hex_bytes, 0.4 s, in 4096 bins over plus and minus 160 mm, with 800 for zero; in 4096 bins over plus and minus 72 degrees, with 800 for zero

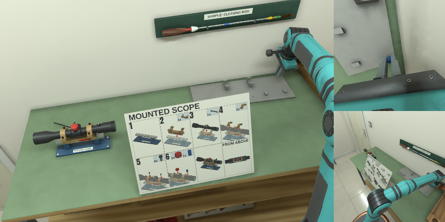R 476 857 1053, -4 97 24, -15 -24 96, 11. Base. Camera 1757, -5 72 70, 100 7 0

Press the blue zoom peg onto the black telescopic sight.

9537D2720800800800FF4800800800
